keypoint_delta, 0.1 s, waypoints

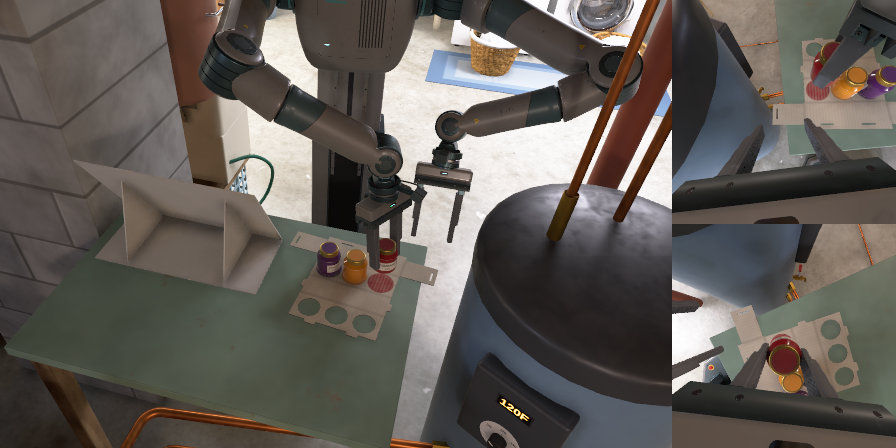R 141 856 851, 10 99 -11, -73 -1 -68, 57. L 261 859 935, -11 88 -46, -98 -1 22, 74. Base. Camera 951, 2 67 75, 100 -3 0

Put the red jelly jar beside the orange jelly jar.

R500558502494500494511501509 L499500500501500499501500500 B500500500
